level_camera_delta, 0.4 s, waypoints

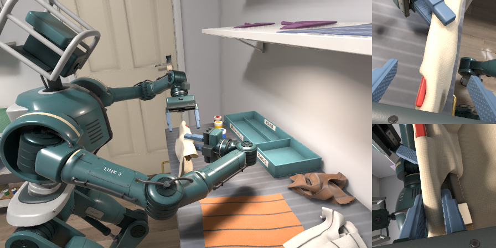R -19 374 742, -84 -1 54, 0 100 1, 22. L -32 363 833, 9 77 -63, -99 -1 -15, 95. Base. Camera 498, -3 39 92, 100 7 0

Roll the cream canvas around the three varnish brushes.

R500500500500500500499 L495500498504500470500 B500500500
